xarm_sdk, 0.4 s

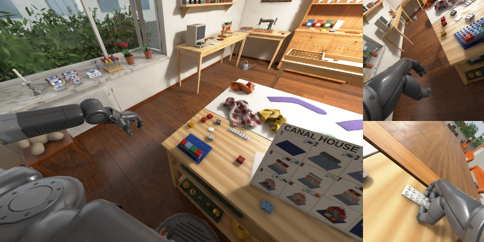R 322 -821 -5, 0 0 -100, -27 -96 0, 16, tips 16 25 106, 17 67 107, 6 43 71, -10 40 63, -21 39 57. L 359 430 132, 0 0 -100, -100 9 0, 42, tips 15 -18 124, 24 -75 125, 7 -75 126, -10 -41 66, -21 -39 60. Base. Head 25 42. Camera 90 35 594, 64 31 -70, 42 -91 -2
right.set_servo_cartesian([322.1, -821.4, -4.6, 179.9, 0.1, -15.4])
right.set_gripper_position(138)
right.move_thumb(16.5, 24.7, 106.2)
right.move_index(17.3, 67.3, 107.1)
right.move_middle(6.4, 43.4, 71.4)
right.move_ring(-9.9, 39.9, 63.5)
right.move_little(-20.9, 39.1, 57.1)
left.set_servo_cartesian([359.4, 429.7, 132.4, -179.7, 0.1, -95.4])
left.set_gripper_position(373)
left.move_thumb(14.7, -17.9, 124.3)
left.move_index(24.1, -74.8, 125.1)
left.move_middle(6.6, -75.1, 125.6)
left.move_ring(-9.6, -40.6, 66.0)
left.move_little(-21.0, -39.4, 59.7)
base.move(0.0, 0.0, 0.0)
head.move(24.7, 42.0)

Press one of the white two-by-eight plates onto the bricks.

right.set_servo_cartesian([322.3, -820.7, -3.7, 180.0, 0.2, -15.2])
right.set_gripper_position(103)
right.move_thumb(17.5, 26.7, 105.3)
right.move_index(18.3, 63.0, 105.9)
right.move_middle(6.4, 43.4, 66.3)
right.move_ring(-9.8, 39.9, 59.4)
right.move_little(-20.7, 39.6, 53.4)
left.set_servo_cartesian([359.6, 429.4, 132.4, -179.7, 0.1, -95.4])
left.move_thumb(14.7, -17.7, 124.3)
left.move_index(24.1, -75.4, 125.1)
left.move_middle(6.6, -75.0, 125.6)
left.move_ring(-9.6, -40.5, 65.7)
left.move_little(-21.2, -39.5, 59.5)
base.move(0.0, 0.1, 0.0)
